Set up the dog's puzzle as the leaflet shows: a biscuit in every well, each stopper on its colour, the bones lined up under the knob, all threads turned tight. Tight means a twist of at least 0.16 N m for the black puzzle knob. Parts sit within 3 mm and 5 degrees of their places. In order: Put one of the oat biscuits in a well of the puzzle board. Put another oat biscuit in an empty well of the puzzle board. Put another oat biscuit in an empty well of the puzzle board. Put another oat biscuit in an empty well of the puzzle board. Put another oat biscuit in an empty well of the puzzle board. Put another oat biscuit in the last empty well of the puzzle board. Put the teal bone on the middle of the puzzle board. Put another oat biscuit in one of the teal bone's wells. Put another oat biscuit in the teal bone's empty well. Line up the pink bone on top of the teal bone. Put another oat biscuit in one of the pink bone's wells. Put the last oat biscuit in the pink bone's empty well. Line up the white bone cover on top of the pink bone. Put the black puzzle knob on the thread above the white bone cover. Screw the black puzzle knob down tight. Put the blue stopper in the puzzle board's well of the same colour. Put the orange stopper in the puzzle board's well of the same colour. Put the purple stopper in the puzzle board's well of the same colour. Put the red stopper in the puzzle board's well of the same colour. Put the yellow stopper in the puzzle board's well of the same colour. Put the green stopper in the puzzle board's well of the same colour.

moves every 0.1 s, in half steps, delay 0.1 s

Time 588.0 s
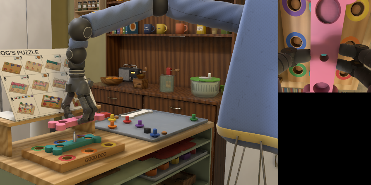C509 R439584575501600500578499438040t500467659i515530660m485530660e520459638

R494522492e490522493
Re499510501
hold
hold
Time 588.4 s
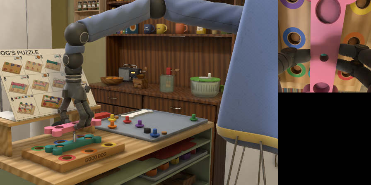C509 R439586574500600500578500438040t500467659i515530660m485530660e519461637

R501506499
R501516499497500500500
R501520499
R501516499499500499500
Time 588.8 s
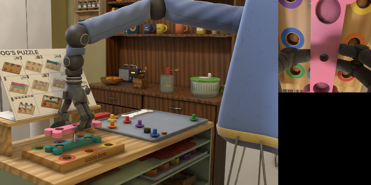C509 R439589574500600498578499438040t500467659i515530660m485530660e519464638

R500514497
R500514497
R500522497
R501528496
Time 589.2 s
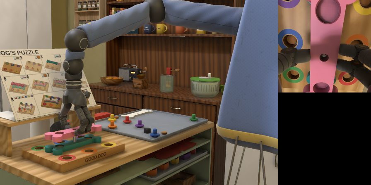C509 R439594574501600498578498438040t500467659i515530660m485530660e518467638

R501530496
R500524497
R500512497
R501502499
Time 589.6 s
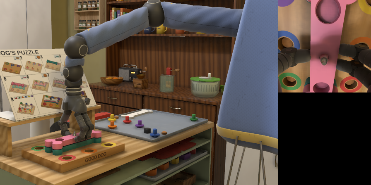C509 R439599574501600498578498438040t500467659i515530660m485529660e518471638

hold
hold
hold
Rt500512496i500490496
R500498497
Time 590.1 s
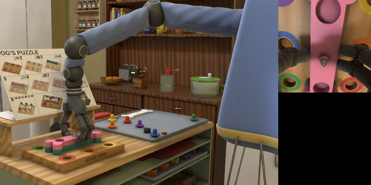C509 R439599574501600498578498438040t500467659i515530660m485529660e518471638

R500500497
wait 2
Rt500509497i500492497m500490496
R500496497t500503499i500497499m500496499
Rt500499500i500501500m500501500
Rt500498500i500502500m500502500
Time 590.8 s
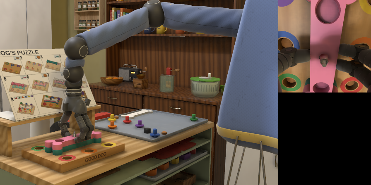C509 R439599574501600498578498438042t500466660i515531660m485530660e518471638

Rt500497500i500503500m500503500
Rt500496502i500504503m500504501
Rt500496504i500506506m500507506
R503498497t500498503i500504505m500505505
